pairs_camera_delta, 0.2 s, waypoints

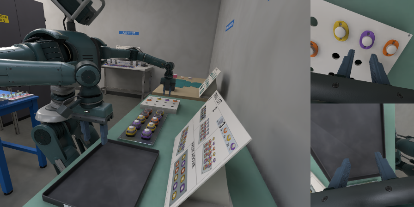R -190 110 529, -5 91 41, -97 -14 21, 50. L 89 -76 1281, -8 95 32, 99 12 -10, 32. Base. Camera 414, 7 -95 -31

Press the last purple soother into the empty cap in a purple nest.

R: position x=+0 y=+0 z=+0 | L: position x=+8 y=+3 z=+20 rotation rx=+0.3 ry=-0.2 rz=-0.3 | base forward=+0 left=+0 turn_left=+0.0
